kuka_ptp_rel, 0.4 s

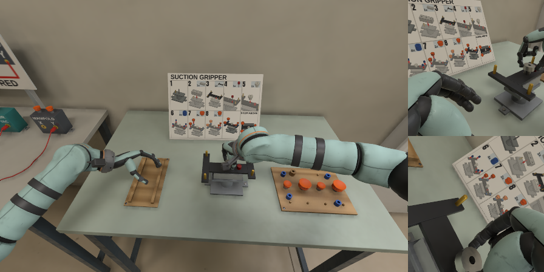R joints 69 42 -75 101 63 -71 81, 508 -52 127, 0 0 -100, 93 37 0, 16, tips 6 19 104, 14 58 106, 5 38 53. L joints 17 47 -14 103 110 -68 33, 438 188 151, -26 -72 -65, -94 34 0, 55, tips 12 -6 105, 18 -73 106, 3 -73 106. Torso joints 341. Base. Camera 98 6 627, 73 4 -68, 6 -100 0

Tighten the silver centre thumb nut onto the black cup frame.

R: GRIP(29.8)
R: SET_thumb({thumb_x 4.1, thumb_y -6.4, thumb_z 0.0})
R: SET_index({index_x -0.5, index_y 9.0, index_z -1.1})
R: SET_middle({middle_x 0.0, middle_y -0.1, middle_z 5.0})
L: PTP_REL {A1 0.00, A2 0.00, A3 0.02, A4 -0.04, A5 0.05, A6 -0.02, A7 -0.04}
